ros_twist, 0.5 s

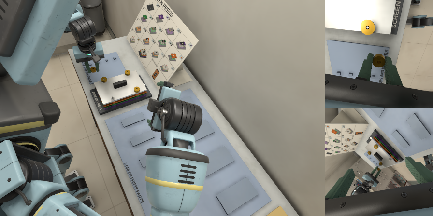R 459 -225 1100, 20 66 -73, -60 -50 -62, 110. L 401 159 934, 1 0 -100, -97 26 -1, 25. Base. Camera 219 -501 1631, 39 39 -83, 81 -58 10

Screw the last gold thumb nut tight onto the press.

right_twist: {linear: {x: 0.000, y: 0.000, z: 0.000}, angular: {x: 0.00, y: 0.00, z: 0.00}}
right_gripper: {position: 0.110}
left_twist: {linear: {x: 0.001, y: -0.070, z: 0.008}, angular: {x: -0.01, y: 0.01, z: 0.72}}
left_gripper: {position: 0.020}
cmd_vel: {linear: {x: 0.000, y: 0.000}, angular: {z: 0.000}}
